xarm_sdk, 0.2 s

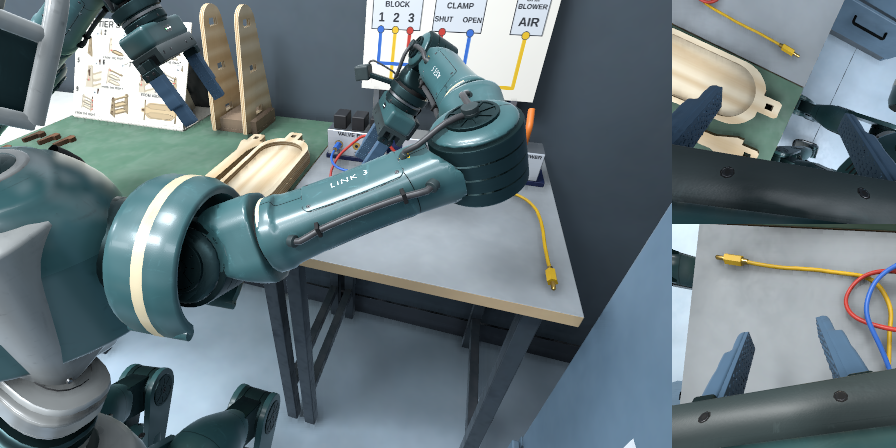R 407 -355 961, -11 49 -86, 98 22 0, 59. L 306 -109 1090, 5 -44 -90, -99 -12 0, 110. Base. Camera -222 -443 1288, 78 18 -60, 21 -98 -1
right.set_servo_cartesian([406.7, -354.8, 960.7, -179.8, -30.2, 102.4])
right.set_gripper_position(460)
left.set_servo_cartesian([306.2, -108.8, 1089.5, 179.8, -26.4, -82.7])
left.set_gripper_position(850)
base.move(0.0, 0.0, 0.0)

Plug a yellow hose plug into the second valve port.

right.set_servo_cartesian([389.1, -328.1, 956.6, -180.4, -30.2, 121.7])
left.set_servo_cartesian([306.1, -108.9, 1089.5, 179.8, -26.4, -82.7])
base.move(-0.2, 0.0, 0.0)
